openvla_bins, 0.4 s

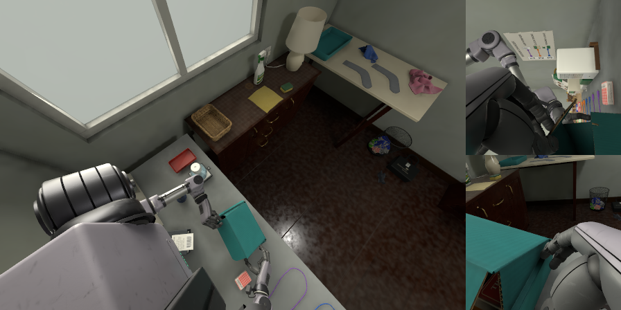R 105 503 784, -41 -19 89, 81 -53 26, 79, tips 15 1 125, 25 98 125, 5 93 125, -11 40 66, -27 38 60. L -64 337 766, 81 52 25, 20 -66 72, 4, tips 16 -34 124, 21 -55 126, 5 -50 123, -12 -43 55, -28 -41 51. Base. Camera 1011, 0 -40 -91

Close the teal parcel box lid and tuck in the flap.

128 128 127 128 128 128 165 128 128 128 128 124 127 128 128 128 128 128 128 128 128 128 118 136 127 103 101 142 0 128 128 128 128 128 128 128 127 129 128 128 128 128 128 128 128 128 128
